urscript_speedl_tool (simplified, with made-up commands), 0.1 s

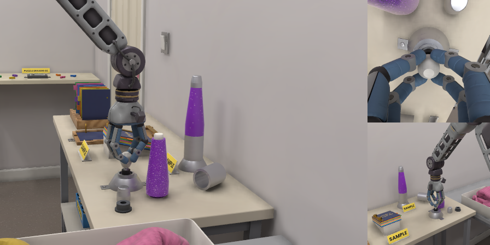R -139 356 1144, -1 100 0, -84 -1 -54, 5, tips 19 -11 145, 18 10 145, -18 10 145, -18 -10 145. Camera 439, 1 22 98, 100 -4 0

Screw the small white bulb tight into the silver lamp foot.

speedl(in_tool([-0.001, 0.003, 0.000, 0.03, 0.01, -0.22]), a=5)
rq_move(249)
set_thumb([0.000, -0.020, 0.005])
set_index([0.000, 0.041, 0.011])
set_middle([0.000, 0.036, 0.011])
set_ring([0.000, -0.036, 0.010])
